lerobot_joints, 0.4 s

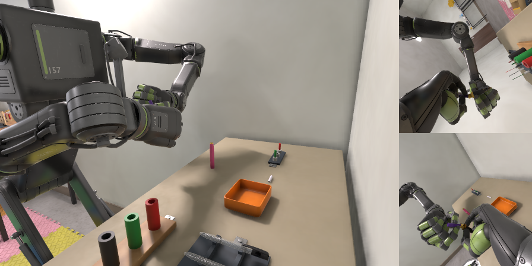R joints 39 16 -17 76 94 -95 15, 456 -46 973, -72 61 -32, 68 72 -16, 0, tips 15 38 105, 18 58 109, 6 45 63, -10 43 56, -22 41 51. L joints 83 36 -119 109 -100 -37 87, 462 -55 1006, 79 -60 7, 61 78 -15, 0, tips 9 -41 104, 20 -51 107, 6 -45 63, -10 -43 56, -22 -41 51. Torso joints 417. Base. Camera 786 -435 1087, -47 84 -27, 88 48 -4
{"right_j1.pos": 39.3, "right_j2.pos": 15.7, "right_j3.pos": -17.1, "right_j4.pos": 75.7, "right_j5.pos": 94.0, "right_j6.pos": -94.9, "right_j7.pos": 15.3, "right_grip.pos": 0, "right_thumb_x.pos": 15.1, "right_thumb_y.pos": 38.1, "right_thumb_z.pos": 105.1, "right_index_x.pos": 18.2, "right_index_y.pos": 57.7, "right_index_z.pos": 108.6, "right_middle_x.pos": 6.5, "right_middle_y.pos": 45.2, "right_middle_z.pos": 63.1, "right_ring_x.pos": -9.8, "right_ring_y.pos": 42.9, "right_ring_z.pos": 56.1, "right_little_x.pos": -21.8, "right_little_y.pos": 41.3, "right_little_z.pos": 51.2, "left_j1.pos": 82.6, "left_j2.pos": 36.2, "left_j3.pos": -118.6, "left_j4.pos": 109.2, "left_j5.pos": -100.2, "left_j6.pos": -37.1, "left_j7.pos": 87.1, "left_grip.pos": 0, "left_thumb_x.pos": 9.4, "left_thumb_y.pos": -40.9, "left_thumb_z.pos": 103.8, "left_index_x.pos": 19.6, "left_index_y.pos": -51.3, "left_index_z.pos": 107.0, "left_middle_x.pos": 6.5, "left_middle_y.pos": -44.7, "left_middle_z.pos": 62.8, "left_ring_x.pos": -9.8, "left_ring_y.pos": -43.2, "left_ring_z.pos": 56.1, "left_little_x.pos": -21.7, "left_little_y.pos": -41.4, "left_little_z.pos": 50.8, "t1.pos": 416.7, "forward.pos": 0.0, "left.pos": 0.0, "turn_left.pos": 0.0}

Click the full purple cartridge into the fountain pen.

{"right_j1.pos": 39.3, "right_j2.pos": 15.9, "right_j3.pos": -17.1, "right_j4.pos": 76.1, "right_j5.pos": 94.0, "right_j6.pos": -94.9, "right_j7.pos": 15.5, "right_grip.pos": 0, "right_thumb_x.pos": 19.7, "right_thumb_y.pos": 51.8, "right_thumb_z.pos": 96.5, "right_index_x.pos": 22.4, "right_index_y.pos": 39.6, "right_index_z.pos": 96.6, "right_middle_x.pos": 6.5, "right_middle_y.pos": 44.5, "right_middle_z.pos": 62.8, "right_ring_x.pos": -9.9, "right_ring_y.pos": 43.1, "right_ring_z.pos": 55.8, "right_little_x.pos": -21.2, "right_little_y.pos": 40.6, "right_little_z.pos": 51.1, "left_j1.pos": 82.8, "left_j2.pos": 36.5, "left_j3.pos": -118.9, "left_j4.pos": 109.0, "left_j5.pos": -100.8, "left_j6.pos": -37.2, "left_j7.pos": 87.9, "left_grip.pos": 0, "left_thumb_x.pos": 8.9, "left_thumb_y.pos": -37.4, "left_thumb_z.pos": 103.9, "left_index_x.pos": 19.3, "left_index_y.pos": -54.4, "left_index_z.pos": 107.2, "left_middle_x.pos": 6.5, "left_middle_y.pos": -44.7, "left_middle_z.pos": 62.7, "left_ring_x.pos": -9.9, "left_ring_y.pos": -43.5, "left_ring_z.pos": 56.0, "left_little_x.pos": -21.2, "left_little_y.pos": -41.0, "left_little_z.pos": 51.2, "t1.pos": 416.7, "forward.pos": 0.0, "left.pos": 0.1, "turn_left.pos": 0.0}
